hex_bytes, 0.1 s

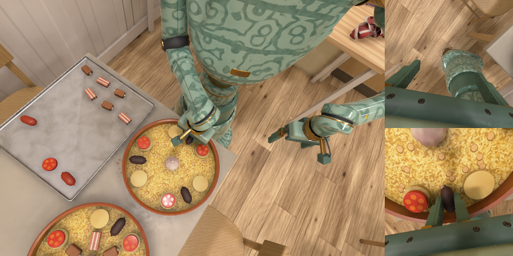R 106 708 231, 0 100 0, -82 0 57, 21. L 425 628 205, -1 100 1, -99 -1 12, 110. Base. Camera 1518, 14 93 35, 99 -15 0

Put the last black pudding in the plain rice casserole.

801800804800800800B25800800800800800800000800800800
